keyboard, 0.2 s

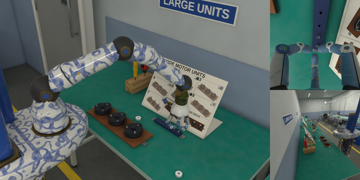R 216 825 1021, -2 100 0, 96 2 29, 16, tips 0 -16 132, 14 8 132, -14 8 132. Base. Camera 871, 0 51 86, 100 -1 0

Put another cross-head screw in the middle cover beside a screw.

> d6 f3 w1 e3 x1
